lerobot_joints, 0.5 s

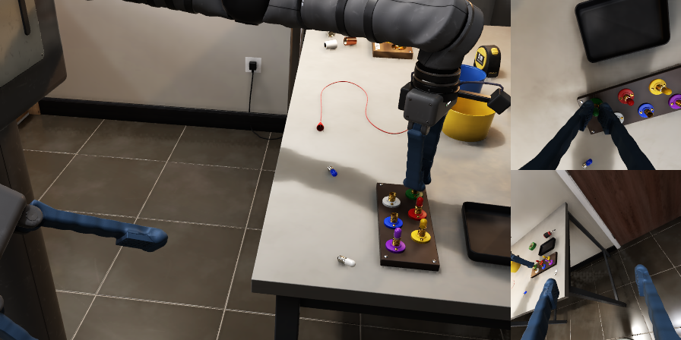R joints -23 58 42 142 96 -82 -115, 438 -369 171, 75 28 -60, 1 -91 -42, 124. L joints 82 7 -72 38 110 -115 -136, 711 118 45, 0 0 -100, -40 -92 0, 8. Camera 624 -707 547, -18 83 -53, 98 22 1
{"right_j1.pos": -23.3, "right_j2.pos": 57.9, "right_j3.pos": 42.1, "right_j4.pos": 141.9, "right_j5.pos": 95.7, "right_j6.pos": -81.8, "right_j7.pos": -115.1, "right_grip.pos": 100, "left_j1.pos": 82.2, "left_j2.pos": 6.7, "left_j3.pos": -72.0, "left_j4.pos": 37.9, "left_j5.pos": 109.8, "left_j6.pos": -115.3, "left_j7.pos": -135.8, "left_grip.pos": 7}

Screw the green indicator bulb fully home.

{"right_j1.pos": -23.3, "right_j2.pos": 57.9, "right_j3.pos": 42.1, "right_j4.pos": 141.9, "right_j5.pos": 95.7, "right_j6.pos": -81.8, "right_j7.pos": -115.1, "right_grip.pos": 100, "left_j1.pos": 82.0, "left_j2.pos": 6.3, "left_j3.pos": -71.0, "left_j4.pos": 37.2, "left_j5.pos": 109.5, "left_j6.pos": -116.1, "left_j7.pos": -153.0, "left_grip.pos": 16}
